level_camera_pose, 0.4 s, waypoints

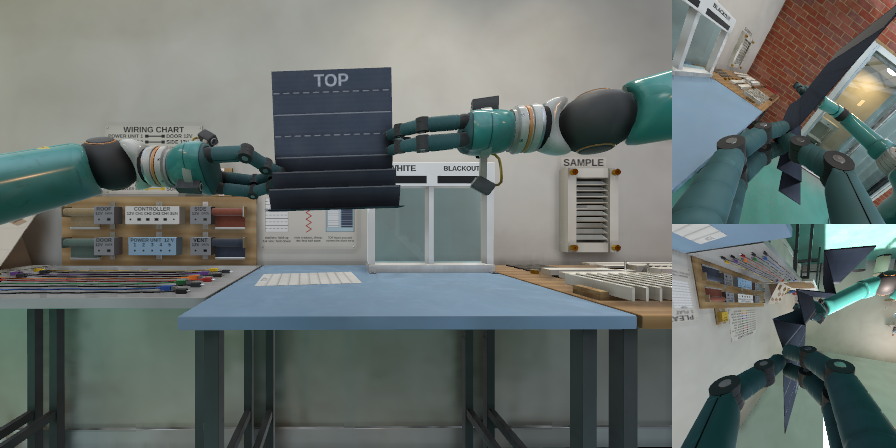R 91 -122 385, -95 0 32, -32 9 -94, 0, tips 0 -7 144, 12 6 146, -12 5 146. L -93 -78 393, 99 3 11, 11 -51 -85, 0, tips 0 2 143, 12 -2 145, -12 -2 145. Base. Head 0 0. Camera 982, 0 0 100, 100 0 0
R523469346405500532468509406000t500500500i500500500m500500500 L477480348599503511511449415000t500500500i500500500m500500500 B500500500 E500500

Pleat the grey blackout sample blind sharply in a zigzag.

R522472350405520525468444423000t500530480i500477486m500474485 L477482349599505511512448416000t500474482i500525484m500520488
